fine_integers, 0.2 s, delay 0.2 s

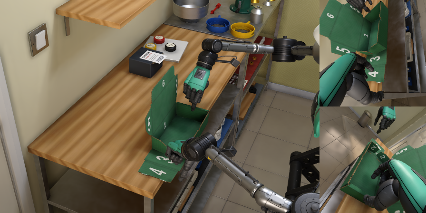R 524 -71 928, 11 4 -99, 10 99 5, 27, tips 15 17 124, 16 76 125, 6 43 69, -10 41 61, -22 41 55. L 490 259 912, 23 8 -97, -46 89 -4, 36, tips 15 -10 124, 15 -79 125, 6 -44 74, -10 -40 66, -22 -39 60. Base. Camera 253 1205 1863, 25 -77 -59, -95 -32 2
52397,-7072,92801,1595,30313,700,2737,1459,1684,12381,1561,7573,12499,616,4269,6896,-1025,4118,6115,-2226,4068,5495,49009,25854,91191,-6910,28116,299,3633,1533,-1005,12439,1523,-7899,12542,621,-4376,7420,-1002,-4023,6617,-2155,-3896,5961,0,0,0

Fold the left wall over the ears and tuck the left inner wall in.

54637,-1709,92980,1390,29749,127,3224,1544,1391,12474,1516,7949,12559,671,4340,7306,-1025,4018,6615,-2122,3918,5796,48007,26725,87792,-1796,24388,451,3057,1534,-1461,12455,1541,-7577,12518,622,-4377,7475,-1002,-4027,6680,-2055,-3896,5961,1,8,2
